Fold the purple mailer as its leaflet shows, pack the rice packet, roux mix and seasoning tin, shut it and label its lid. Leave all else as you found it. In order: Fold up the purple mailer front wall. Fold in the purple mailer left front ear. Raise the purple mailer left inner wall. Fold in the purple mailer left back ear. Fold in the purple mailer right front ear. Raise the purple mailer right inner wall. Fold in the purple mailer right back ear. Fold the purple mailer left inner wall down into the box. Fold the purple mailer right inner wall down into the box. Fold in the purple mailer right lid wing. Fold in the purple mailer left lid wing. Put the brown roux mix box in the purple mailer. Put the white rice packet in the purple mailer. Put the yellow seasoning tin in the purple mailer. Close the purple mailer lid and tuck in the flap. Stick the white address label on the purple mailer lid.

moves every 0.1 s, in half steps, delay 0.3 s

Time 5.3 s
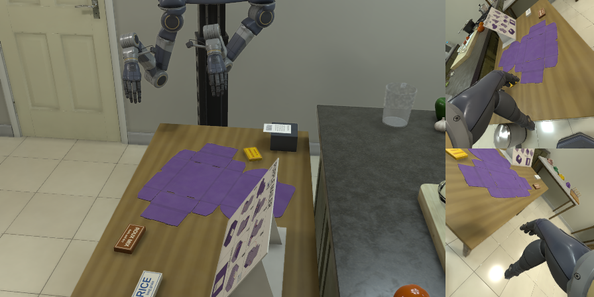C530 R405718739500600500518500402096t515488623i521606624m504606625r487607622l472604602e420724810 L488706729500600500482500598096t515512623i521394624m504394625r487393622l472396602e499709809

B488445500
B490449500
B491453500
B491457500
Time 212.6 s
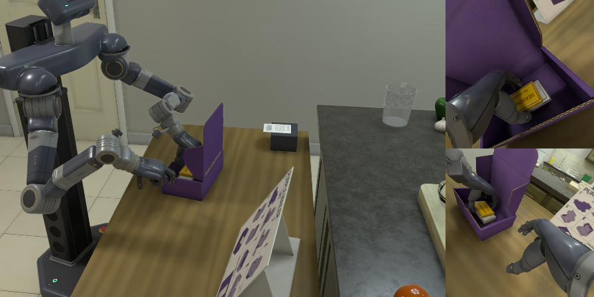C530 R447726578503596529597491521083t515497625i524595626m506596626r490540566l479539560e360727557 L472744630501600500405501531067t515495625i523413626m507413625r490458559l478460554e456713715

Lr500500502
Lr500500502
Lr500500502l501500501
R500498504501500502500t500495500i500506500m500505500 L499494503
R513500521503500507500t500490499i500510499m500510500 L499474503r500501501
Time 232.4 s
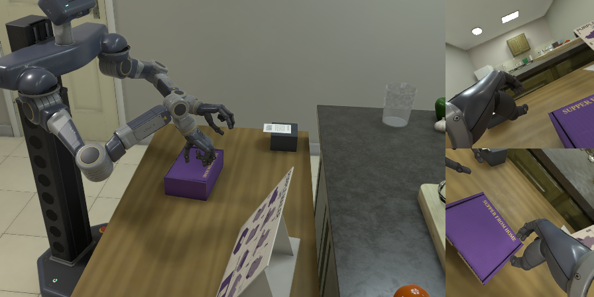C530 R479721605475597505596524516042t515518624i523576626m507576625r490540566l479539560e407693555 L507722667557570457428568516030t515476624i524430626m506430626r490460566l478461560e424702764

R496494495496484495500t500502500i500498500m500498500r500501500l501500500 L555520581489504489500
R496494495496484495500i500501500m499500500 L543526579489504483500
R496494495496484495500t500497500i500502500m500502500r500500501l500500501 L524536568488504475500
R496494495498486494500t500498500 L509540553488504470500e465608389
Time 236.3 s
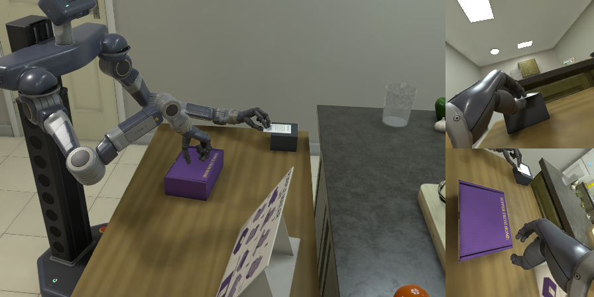C530 R479716600497599486580511559036t515521624i523572625m507573625r490541566l479539560e402692550 L546739702570540441454588505002t515463624i524447625m506443626r490460566l478461560e424731737

Lt502486494i498508497m500510496r500500497
Lt502484493i497509496m499511495l501500497
Lt502484494r500500497l501500497
Lt502485494i497509496r500500497
L496500500r500500497l501500498
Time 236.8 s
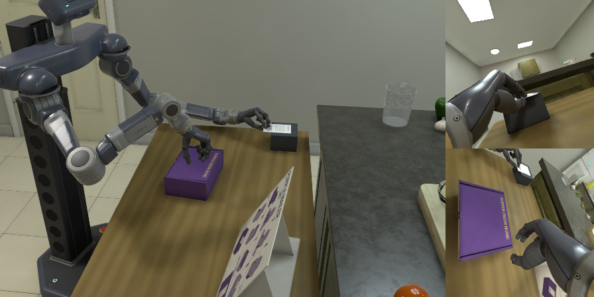C530 R479717600497599486580511559036t515521624i523572625m507573625r490541566l479539560e402692550 L546739702570540441454589505000t515460624i524449625m507443626r490460564l479461558e424731737

L486498502r500500497l500500498
L471494503l500500498
L461490505
L462486507i498510496r500499498l500499498
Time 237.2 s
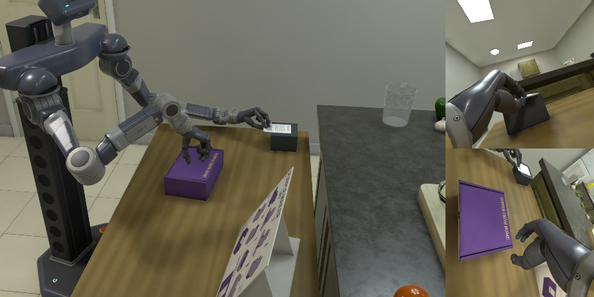C530 R479717600497599486580511559036t515521624i523572625m507573625r490541566l479539560e402692550 L546738701570540441454589505000t514459623i523449625m506444626r490460561l479461555e424731737

L461478505t502489496i498508497m500507497
L460472503t501492497i499507497m500505498
L458466504m500504498r499499499l500499499
L458456504
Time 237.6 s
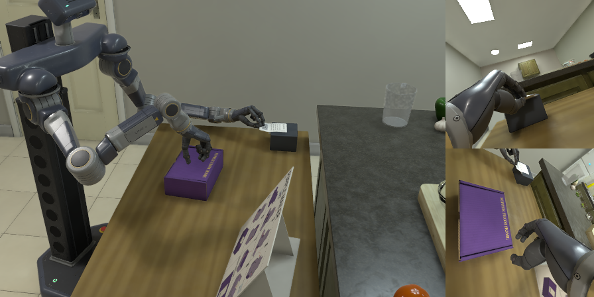C530 R479716600497599486580511559036t515521624i523572625m507573625r490541566l479539560e402692550 L540737702570540441454589505000t515458623i523449625m506446625r490460559l479461553e417733738

L465438504r500499499l500499499
L475424502
L483428501
L491442499r499498499l500499500
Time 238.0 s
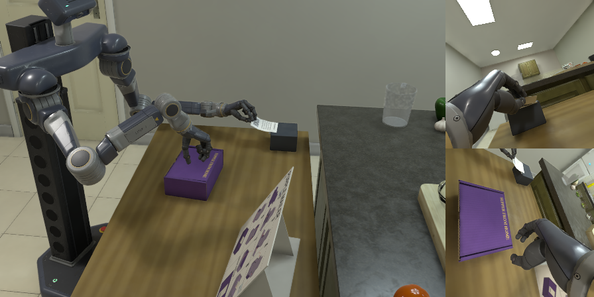C530 R479717600497599486580511559036t515521624i523572625m507573625r490541566l479539560e402692550 L531729703570540441454588505000t515459623i524449625m506446625r490459557l478459552e408734740

L496468500
L498488501
hold
L497498499
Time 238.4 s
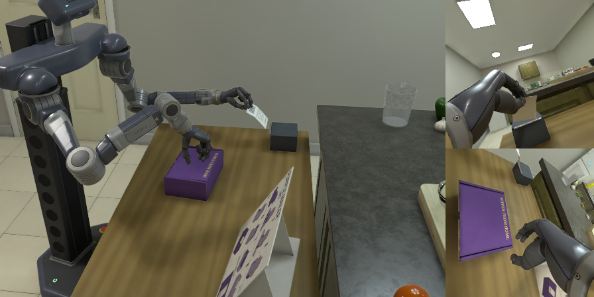C530 R479716600497599486580511559036t515521624i523572625m507573625r490541566l479539560e402692550 L528715704570540441453588505000t515459623i524449625m506446625r490458556l478459551e406729748

L498498494501500502500
L501490480501500508500
L502482462500500515500
L501478444500500522500
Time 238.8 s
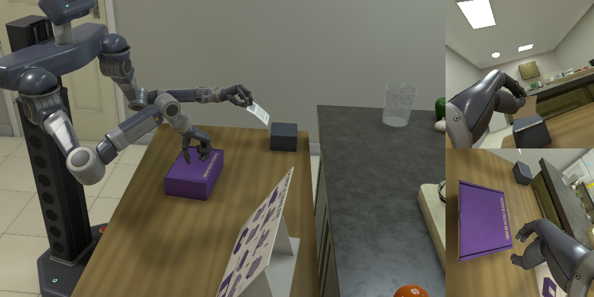C530 R479717600497599486580511559036t515521624i523572625m507573625r490541566l479539560e402692550 L528714704570540441453588505000t515459623i524449625m506446625r489457556l478458551e406728749

L495476431502500525500
L478478420500498522500
L460482417501498517500
L444486417500498511500t502490497i498507497
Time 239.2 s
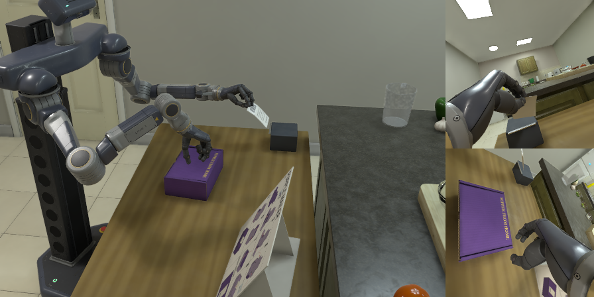C530 R479717600497599486580511559036t515521624i523572625m507573625r490541566l479539560e402692550 L528711696565548441444583506000t515459623i524449625m506446625r489457556l478458551e410720756

L437490420500498506500t502488496i498508497m500505498e531464507
L435492421502498504500t502487495i497509496m500506497e533482495
L434492423t502486494e533496486
L432494424t502489496i497508497e534512477
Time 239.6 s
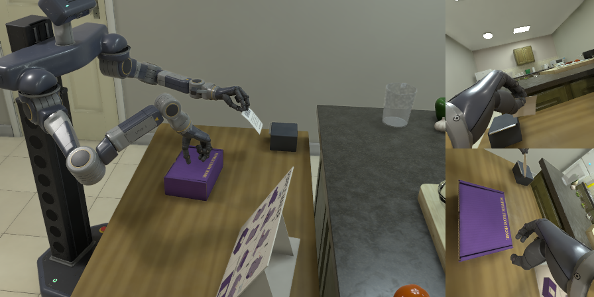C530 R479717600497599486580511559036t515521624i523572625m507573625r490541566l479539560e402692550 L520708678559556442433574505000t515459623i524449625m506446625r489457556l478458551e419704766

L430494425500498500500t502487495i498509496m499506497e538522471
L429494427t502489496i498508497m499505498
L429496427t502492497i498507497m499504498
L429498427498500496500e533552439
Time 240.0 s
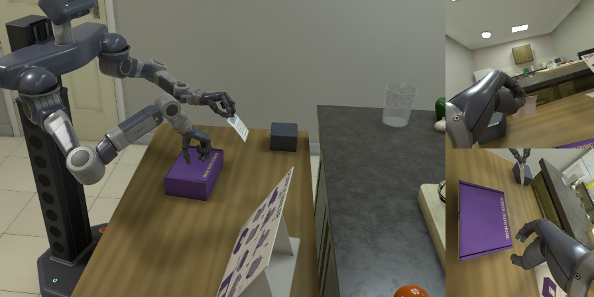C530 R479717600497599486580511559036t515521624i523572625m507573625r490541566l479539560e402692550 L506707661558558443432573505000t515459623i523449625m507446625r489457556l478458551e425702763

L427502428498500494500e528558430
L425506429494500492500t502491497e513562427
L427512433491502489500e498558432
L435520447486506482500e484544457
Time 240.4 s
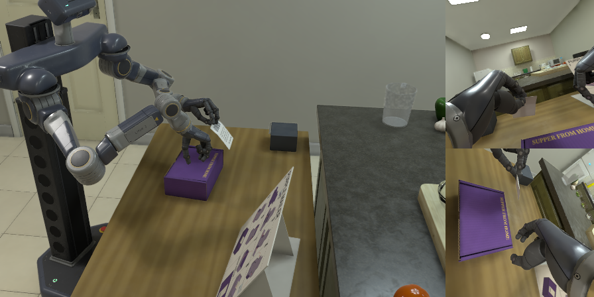C530 R479717600497599486580511559036t515521624i523572625m507573625r490541566l479539560e402692550 L491706645559557443433574504000t515459623i523450625m506446625r489457556l478458551e433711753

L445526462485508478500e482528482
L457526474485510478500t502490496
L470520484489508483500t502491497
L484512493494504490500
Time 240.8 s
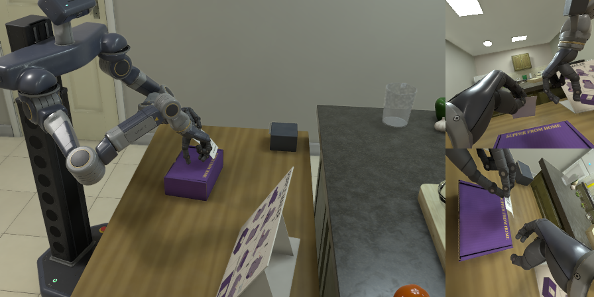C530 R479717600497599486580511559036t515521624i523572625m507573625r490541566l479539560e402692550 L476708631563547438440580500000t515459623i523450625m506447625r489457556l478458551e433723739

L493504499498502496500
hold
hold
R500504511 L500514500498502496500
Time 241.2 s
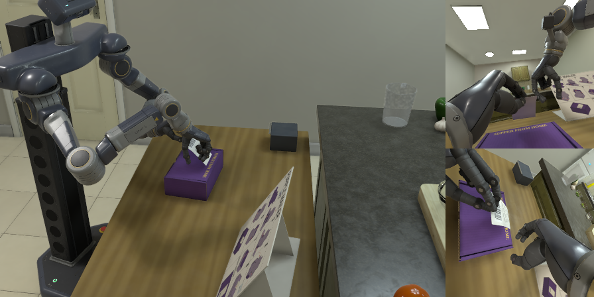C530 R479717600497599486580511559036t515521624i523572625m507573625r490541566l479539560e402692550 L469712627565534432450586495000t515459623i523450625m506447625r489457556l478458551e432725738

R501508523 L500530500498502494500
R504512535 L500536500498500494500
R503514544 L496536502498500494500
R505516548 L489532505
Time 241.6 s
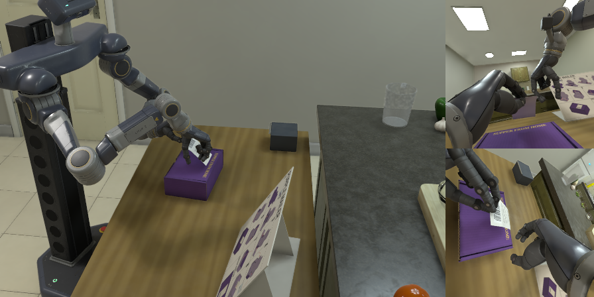C530 R479717601497599486580511559036t515521624i523572625m507573625r490541566l479539560e402692550 L469714626564533431451587495000t515459623i523450625m506447625r489457556l478458551e432725738

R503516550e521500520 L484526504
R504514542 L484524504
R502514532 L484526504m500503499
R498516520 L484528502
